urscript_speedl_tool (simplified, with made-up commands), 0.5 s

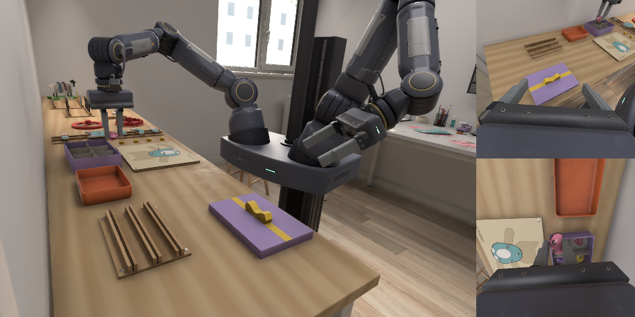R -349 215 796, 0 100 0, -80 0 -59, 25. L 174 159 556, -82 57 -2, -2 0 100, 110. Base. Camera 1115, 2 32 95, 100 -7 0

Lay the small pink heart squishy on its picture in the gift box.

right: speedl(in_tool([-0.095, 0.139, 0.055, -0.01, 0.00, -0.02]), a=5)
right: rq_move(197)
left: speedl(in_tool([0.000, 0.000, 0.000, 0.00, 0.00, 0.00]), a=5)
left: rq_move(0)
set_base([0.000, 0.000, 0.000])
